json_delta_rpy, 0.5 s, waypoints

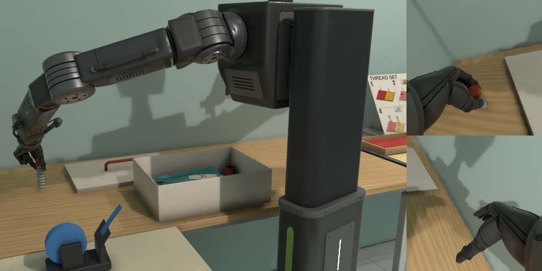R 490 -270 241, 0 0 -100, 99 17 0, 81, tips 12 -11 103, 17 85 105, 3 89 105, -11 91 102, -23 88 86. L 582 441 80, 8 -33 -94, -97 -23 0, 18, tips 12 -22 105, 21 -51 106, 6 -53 105, -9 -35 48, -18 -35 43. Base. Camera -687 817 492, 76 -60 -25, -62 -79 0

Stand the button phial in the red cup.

{"right": {"position": {"x": 0.1, "y": -0.1, "z": -0.1}, "thumb": {"thumb_x": 0.8, "thumb_y": 0.3, "thumb_z": 0.0}, "index": {"index_x": 0.1, "index_y": 3.6, "index_z": -1.7}, "middle": {"middle_x": 0.0, "middle_y": 0.2, "middle_z": 0.0}, "ring": {"ring_x": 0.1, "ring_y": 0.0, "ring_z": 0.0}, "little": {"little_x": 0.1, "little_y": 0.2, "little_z": 0.1}}, "left": {"position": {"x": -4.1, "y": -20.5, "z": 88.9}, "grip": 0.04, "thumb": {"thumb_x": 1.3, "thumb_y": -11.1, "thumb_z": -2.1}, "index": {"index_x": -1.4, "index_y": 5.9, "index_z": -2.1}, "middle": {"middle_x": -0.3, "middle_y": 4.0, "middle_z": -1.5}, "ring": {"ring_x": -0.2, "ring_y": -0.2, "ring_z": -0.2}, "little": {"little_x": 0.3, "little_y": 0.0, "little_z": -0.1}}}
